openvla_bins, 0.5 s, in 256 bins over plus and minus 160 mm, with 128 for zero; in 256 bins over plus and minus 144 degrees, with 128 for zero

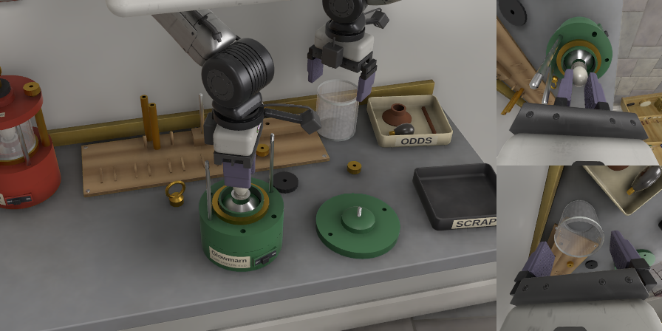R 170 -156 1229, 0 76 65, 80 39 -46, 94. L -12 10 977, 1 76 65, -20 64 -75, 23. Base. Camera 786, 0 -76 -65

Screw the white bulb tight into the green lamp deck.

128 128 128 128 128 128 255 128 128 127 128 121 122 95 128 128 128
